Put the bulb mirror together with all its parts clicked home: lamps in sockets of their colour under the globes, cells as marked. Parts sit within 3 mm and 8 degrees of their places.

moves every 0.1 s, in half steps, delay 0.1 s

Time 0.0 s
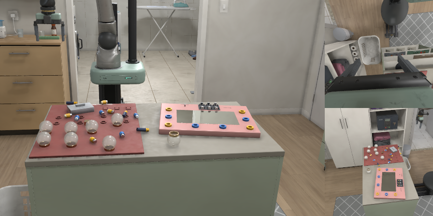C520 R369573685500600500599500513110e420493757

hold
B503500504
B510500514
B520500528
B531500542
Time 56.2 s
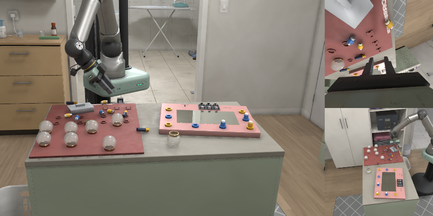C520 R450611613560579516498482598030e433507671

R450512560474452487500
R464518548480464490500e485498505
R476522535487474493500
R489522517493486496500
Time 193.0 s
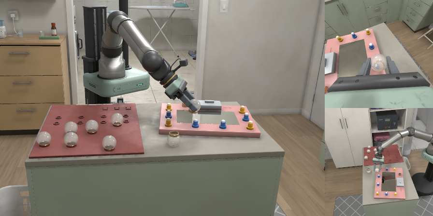C520 R533608555574567488483501401044e452543640

R410514521496476483500
R433520517497482486500
R454526512498488490500
R478524507500494494500
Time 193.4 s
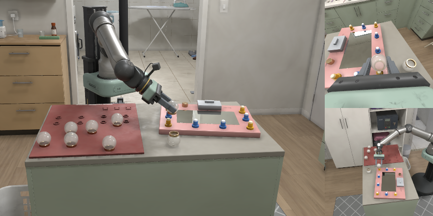C520 R517612559581559497497500400044e437545638

R493520502500498497500
R500510500
R500504500
hold
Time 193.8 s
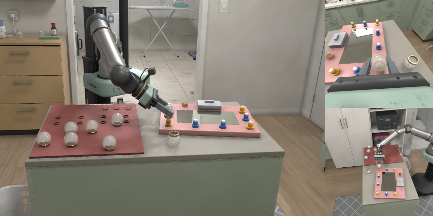C520 R516615559582558498498500400044e436546637

hold
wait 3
R500512500
R500524500
R500530500
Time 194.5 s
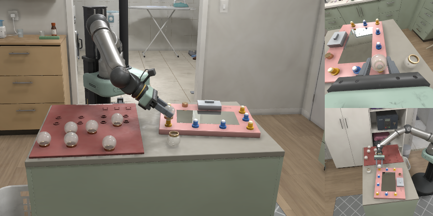C520 R516617559582558498498500400044e436548637

R500528500
R500524500
R500518500
R500508500
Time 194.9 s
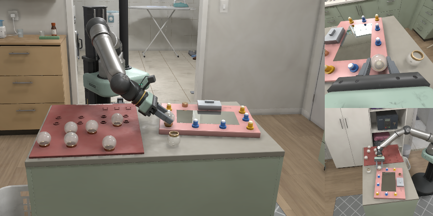C520 R516623559582558498498500400044e436551635

hold
hold
R500508500
R500518500
R500522500
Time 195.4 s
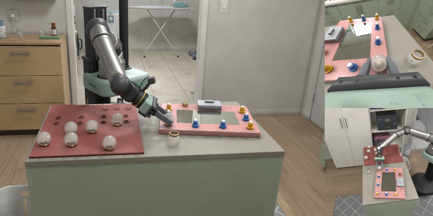C520 R516624559582557498498500400044e436552635

R500528500
hold
hold
R501514499
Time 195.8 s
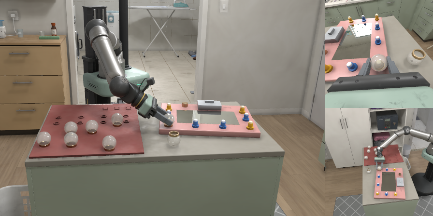C520 R516624559583556498498499400044e435552635

R501502499
R501498499
hold
R501498501
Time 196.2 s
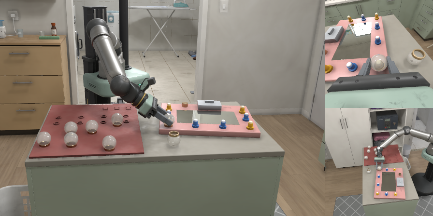C520 R516623559582558498498500400044e436551635

hold
R500496500
R500482500
R501466499
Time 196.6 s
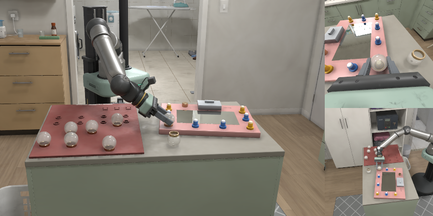C520 R516622559582558498498500400044e436550636

R510452501
R524450500500500503500
R558456502500502503500
R591468505502504504500
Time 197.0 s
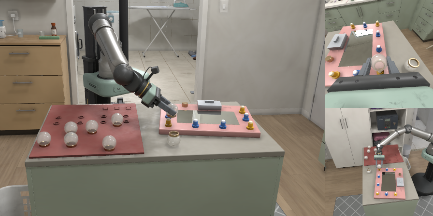C520 R523611559581559498497500400044e441545638

R609478508500506506500
R611486512499508504500
R610492517499508501500
R611494521500506500500e563512509
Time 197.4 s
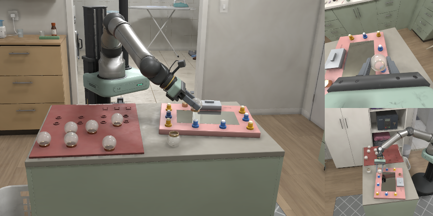C520 R547608562579561494492500400044e457545640

R611498524500506500500e564516510
R610500528499506499500
R610504534499506499500
R606506535498506496500
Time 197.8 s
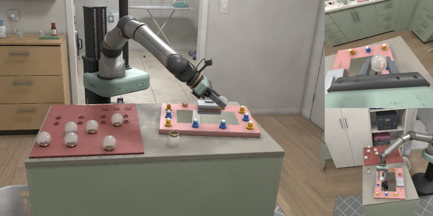C520 R572608568579561490488500401044e472549643

R598510538498504496500
R585512535498504496500
R566518528498504496500
R546524521
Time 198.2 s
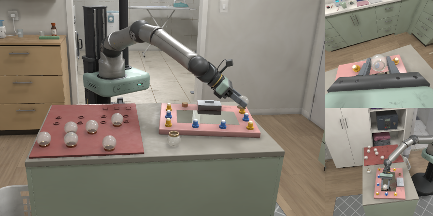C520 R591611576580558488485499401044e484554647

R523520510
R507518504501500499500
R499512501
hold
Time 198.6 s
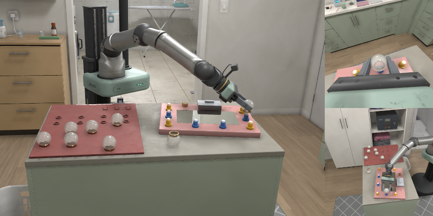C520 R594615577581557488485500401044e486557646

hold
hold
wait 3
R500512500
R500524500
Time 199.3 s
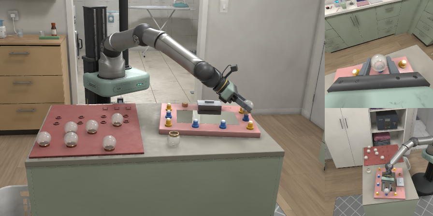C520 R594615577581558488485500401044e486557646

R501530499
R500530500
R500524500
R500516500
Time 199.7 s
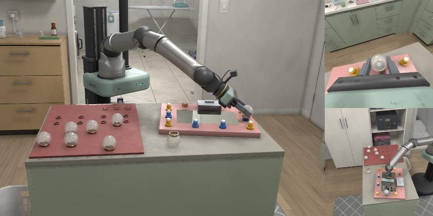C520 R594621577581558488485500401044e486561645

hold
hold
R500500500
hold
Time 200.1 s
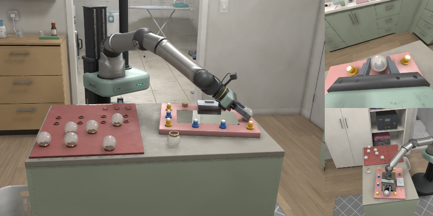C520 R594623577581558488485500401044e486561645

R500502500
R500510500
R500518500
R500522500
R500530500
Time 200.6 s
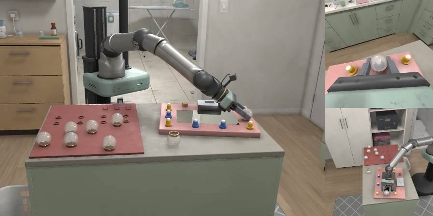C520 R594623577582556487485500401044e485562644

R500532500
R500530500
R501516501
R501502501
R500498500
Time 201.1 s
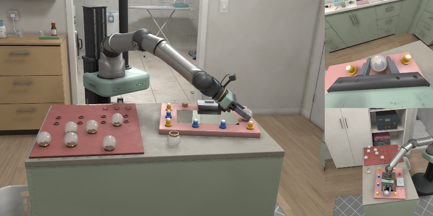C520 R594623577582556487485500401044e485562645

R500498500
hold
hold
R500482500
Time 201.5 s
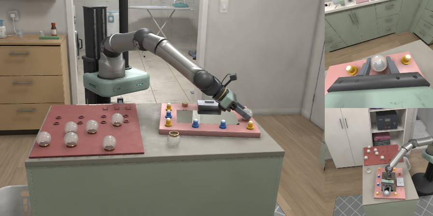C520 R594623577581558488485500401044e486562645

R499462499
R490448496
R475446488500498503500
R445452471500496503500
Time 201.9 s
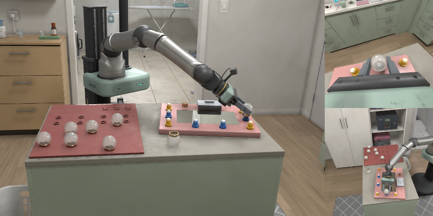C520 R593615576581558488485500401044e484556646

R416464458500494503500
R398478455500492503500
R395488458501492501500
R394496462501492501500
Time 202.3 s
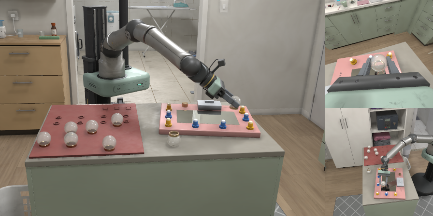C520 R574608567580559491490499401044e472551642

R394500465500492500500
R400506470500492497500e431504477
R411514475501492496500
R430522482
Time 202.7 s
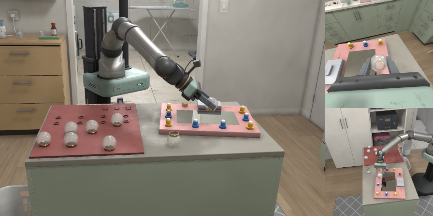C520 R551608560581559496495500400044e457551637

R453526489500496497500
R477526495
R493522499500500500500
hold
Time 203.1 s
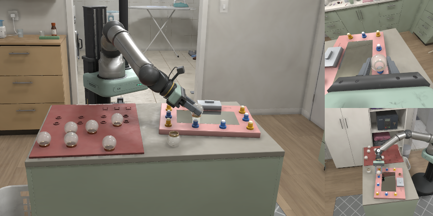C520 R542614558582557498498500400044e453554635

R500504500
hold
hold
hold
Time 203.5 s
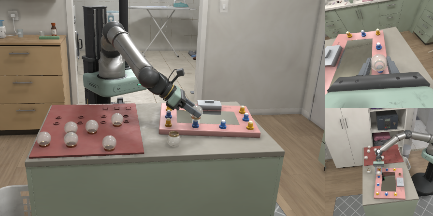C520 R542615558582557498498500400044e453554635

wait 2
R500512500
R500524500
R500530500
R499530499
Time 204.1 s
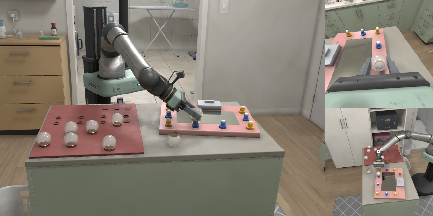C520 R542618558582557498498500400044e453556635

R500524500
R500516500
R500508500
hold
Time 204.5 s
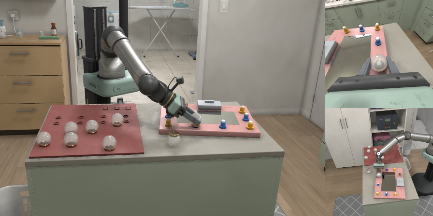C520 R542623558582557498498500400044e453558634

hold
R500508500
R500518500
R500522500
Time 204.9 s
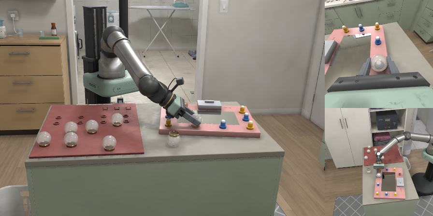C520 R542623558582557498498500400044e453559634

R500530500
R500532500
R501528499
R501514499
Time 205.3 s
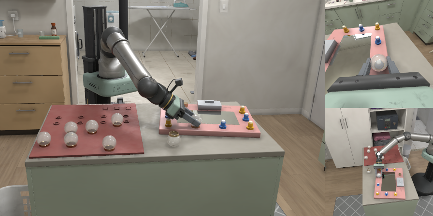C520 R542624558583556498498499400044e453560633

R503502500
R503498500
hold
hold
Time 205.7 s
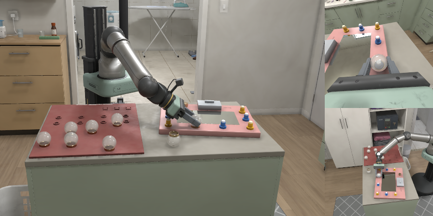C520 R542624558582557498498499400044e453559634

R501498499501500501511
R501500499
R500500500
R500496500
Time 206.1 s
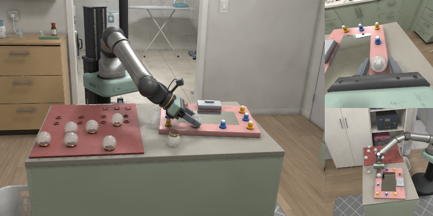C520 R542623558582557498498500400055e453559634

R500482500
R499468501
R491458498
R478454491499502501500
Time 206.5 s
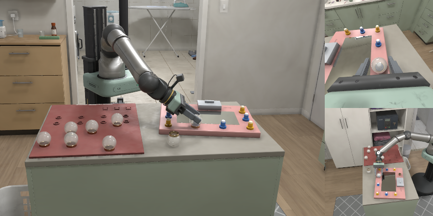C520 R541617558582557498498500400055e453555635

R448458477499504501500
R418470465501504501503
R399480459501506501500
R396486462501506501500
